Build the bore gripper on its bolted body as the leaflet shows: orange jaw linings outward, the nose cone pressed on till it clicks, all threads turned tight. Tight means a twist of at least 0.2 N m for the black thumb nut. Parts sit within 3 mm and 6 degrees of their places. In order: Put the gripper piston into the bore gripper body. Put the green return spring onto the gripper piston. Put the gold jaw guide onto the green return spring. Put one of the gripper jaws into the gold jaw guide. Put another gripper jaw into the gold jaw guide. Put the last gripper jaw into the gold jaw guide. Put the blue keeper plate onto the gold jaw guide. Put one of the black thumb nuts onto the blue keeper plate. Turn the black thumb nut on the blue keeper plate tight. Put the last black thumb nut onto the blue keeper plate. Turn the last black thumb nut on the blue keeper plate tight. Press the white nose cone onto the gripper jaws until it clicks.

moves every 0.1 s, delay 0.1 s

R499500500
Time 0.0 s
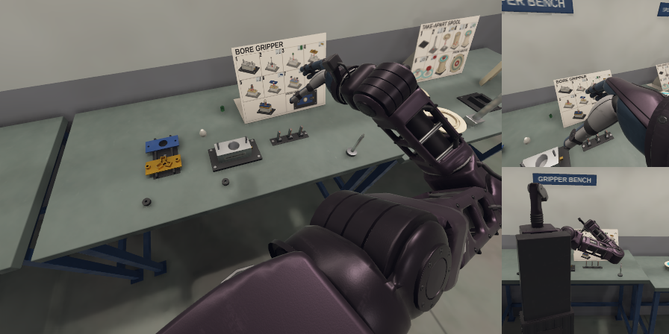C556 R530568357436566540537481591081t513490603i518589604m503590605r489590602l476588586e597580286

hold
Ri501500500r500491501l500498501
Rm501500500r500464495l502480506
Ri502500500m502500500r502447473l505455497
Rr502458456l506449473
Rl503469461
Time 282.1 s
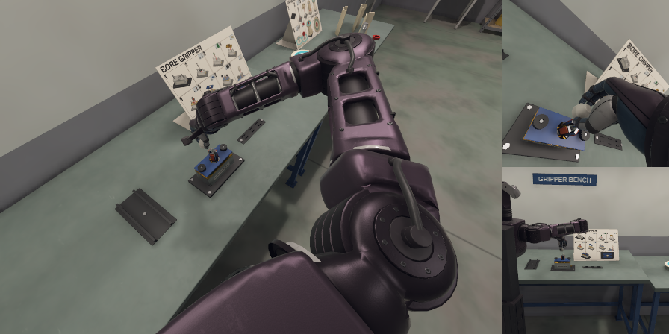C556 R465613351499600500438499578022t513521604i520556605m505555605r492535547l482535543e545548338

R503511499
hold
R500501499500500499500t500516496r499501500
hold
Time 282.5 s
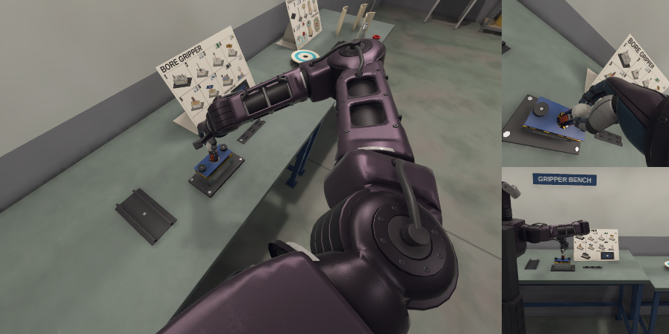C556 R469617351499600500437500578022t513521604i520556605m505555605r492535547l482535543e548550337

R500499499
hold
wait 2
R499500499
R499501499
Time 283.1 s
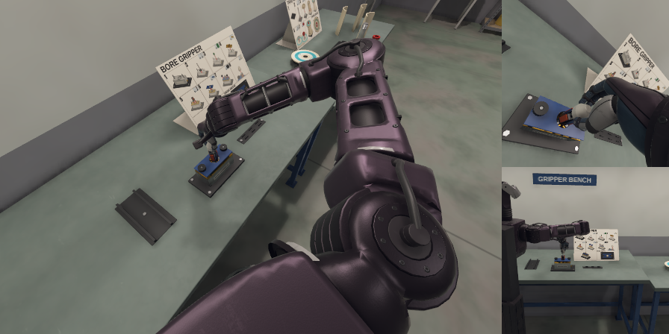C556 R469617351500600500437500578022t513521604i520555605m505555605r491536547l482535543e548550337

R499503499
R499504499e498500500
R499504499e499499501
R500503499
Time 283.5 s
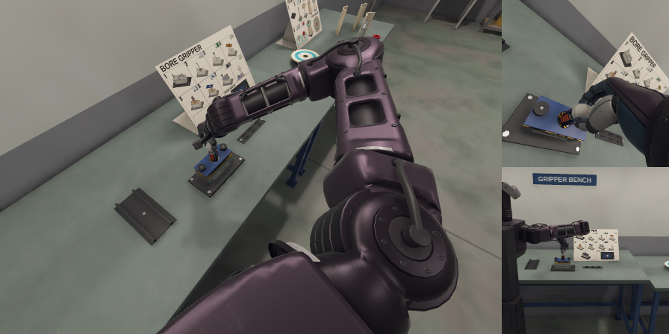C556 R469617351500600500437500578022t513521604i520555605m505555605r491536547l482535543e547549337

R500502499
hold
hold
hold
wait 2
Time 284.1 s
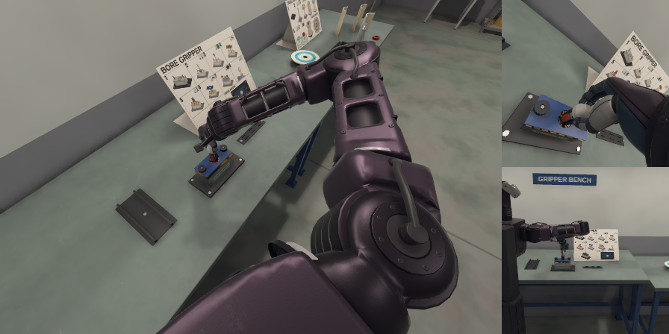C556 R469620351500600500437500578022t513521604i520555605m505555605r491536547l482535543e547551338

hold
R499501499t501526491i499488497m500487495
R499503499t502533485i498484494m500484492
R500505499t503533485m499483492
R500506499t504534485i497483494m499481492
R500506499m499481491
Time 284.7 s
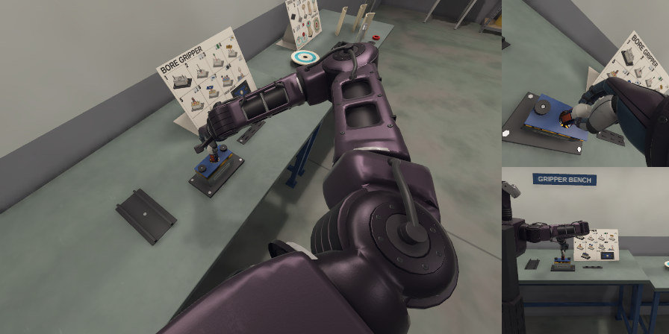C556 R469621351500600500437500578020t511522604i520555605m505555605r491536547l482535543e546552338

R500508499t505534484i498483494
R500511499
R500512500
R500512500
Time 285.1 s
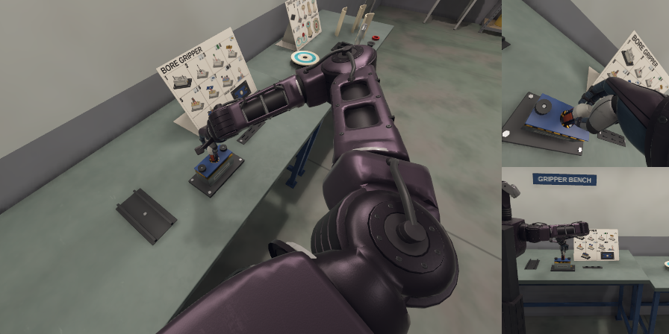C556 R468622352499600501437499578020t511522604i520554605m505555605r491536547l482535543e546553338

hold
hold
R500505499
R500500499
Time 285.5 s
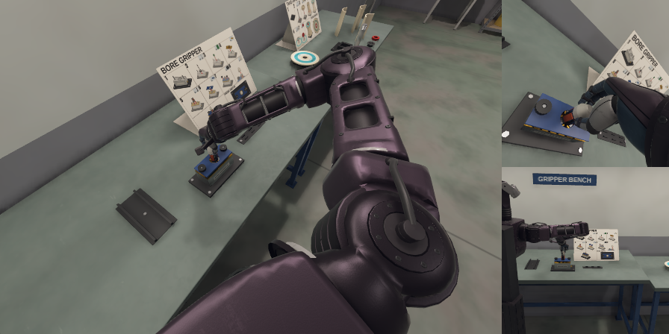C556 R468622352499600501437499578020t511522604i520553605m505555604r491536547l482535543e546553339

R500497500
R500494499
hold
hold
